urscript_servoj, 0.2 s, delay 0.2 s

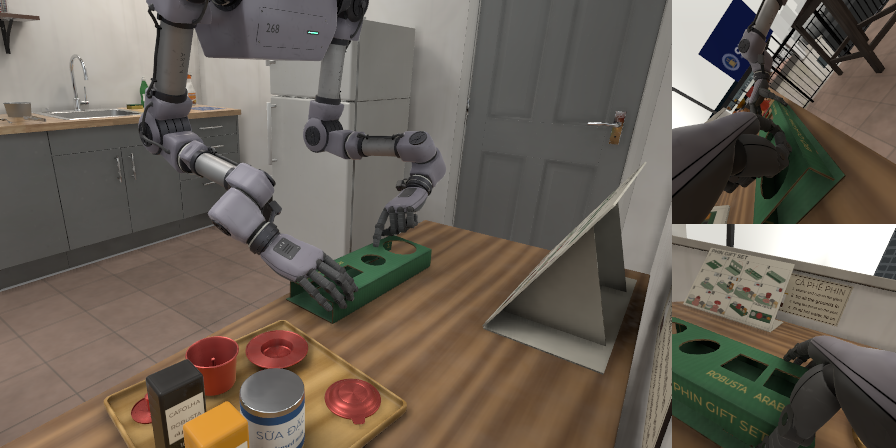R joints -33 -3 114 36 -36 -19, 311 -161 33, 20 42 -88, 97 1 22, 96, tips 15 -14 121, 26 110 122, 5 114 121, -17 112 118, -40 103 103. L joints -15 -1 111 51 -89 -99, 310 107 46, 21 -26 -94, 15 96 -24, 0, tips 33 -78 95, 26 -110 122, 5 -40 64, -11 -38 59, -27 -36 55. Torso joints 573. Base. Camera 789 -737 435, -58 74 -34, 78 63 3
servoj([-0.5760, -0.0557, 1.9978, 0.6281, -0.6219, -0.3297]) # right
rq_move(0) # right
set_thumb([0.015, -0.014, 0.121]) # right
set_index([0.026, 0.110, 0.122]) # right
set_middle([0.005, 0.114, 0.121]) # right
set_ring([-0.017, 0.112, 0.118]) # right
set_little([-0.040, 0.103, 0.103]) # right
servoj([-0.2531, -0.0144, 1.9315, 0.8951, -1.5607, -1.7362]) # left
rq_move(255) # left
set_thumb([0.033, -0.078, 0.095]) # left
set_index([0.026, -0.110, 0.122]) # left
set_middle([0.005, -0.040, 0.064]) # left
set_ring([-0.011, -0.038, 0.059]) # left
set_little([-0.027, -0.036, 0.055]) # left
set_torso([0.573])
set_base([0.000, 0.000, 0.0000])

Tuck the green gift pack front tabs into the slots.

servoj([-0.5727, -0.0594, 1.9938, 0.6189, -0.6315, -0.3201]) # right
rq_move(8) # right
set_thumb([0.015, 0.002, 0.125]) # right
set_index([0.026, 0.099, 0.125]) # right
set_middle([0.005, 0.107, 0.122]) # right
set_ring([-0.017, 0.108, 0.119]) # right
set_little([-0.041, 0.103, 0.103]) # right
servoj([-0.2541, -0.0165, 1.9324, 0.8896, -1.5611, -1.7376]) # left
set_index([0.026, -0.111, 0.121]) # left
set_ring([-0.011, -0.038, 0.058]) # left
set_little([-0.027, -0.037, 0.055]) # left
